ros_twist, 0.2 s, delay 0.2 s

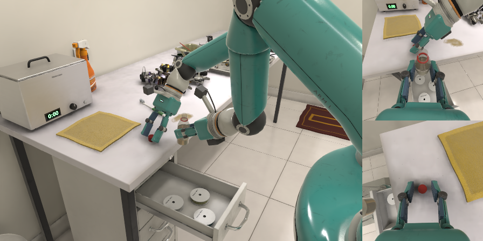R 681 -49 266, 16 59 -79, 97 -26 0, 41. L 556 -48 318, 84 -22 -50, -26 -97 0, 33. Camera 199 549 724, 46 -75 -47, -85 -53 0

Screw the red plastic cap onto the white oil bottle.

right_twist: {linear: {x: 0.000, y: 0.000, z: 0.000}, angular: {x: 0.00, y: 0.00, z: 0.00}}
right_gripper: {position: 0.012}
left_twist: {linear: {x: 0.000, y: 0.000, z: 0.000}, angular: {x: 0.00, y: 0.00, z: 0.00}}
left_gripper: {position: 0.023}
